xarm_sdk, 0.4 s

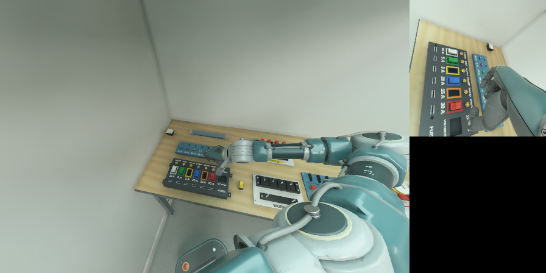R 402 -207 173, -1 1 -100, 93 37 0, 26, tips 16 18 107, 16 75 108, 6 43 74, -10 40 66, -22 39 60. Base. Camera 123 -38 751, 60 -27 -75, -41 -91 0
arm.set_servo_cartesian([402.1, -207.1, 172.8, -179.9, -0.9, 111.5])
arm.set_gripper_position(233)
arm.move_thumb(16.2, 18.1, 106.7)
arm.move_index(16.2, 75.5, 107.7)
arm.move_middle(6.5, 43.4, 74.1)
arm.move_ring(-9.7, 40.1, 65.9)
arm.move_little(-21.6, 39.2, 59.6)
base.move(0.0, 0.0, 0.0)

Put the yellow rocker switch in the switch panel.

arm.set_servo_cartesian([372.6, -243.8, 138.5, -179.4, -1.3, 93.6])
arm.set_gripper_position(230)
arm.move_thumb(15.7, 18.3, 106.7)
arm.move_index(15.7, 75.5, 107.6)
arm.move_middle(6.3, 43.6, 73.6)
arm.move_ring(-9.7, 40.2, 65.7)
arm.move_little(-21.3, 39.2, 59.4)
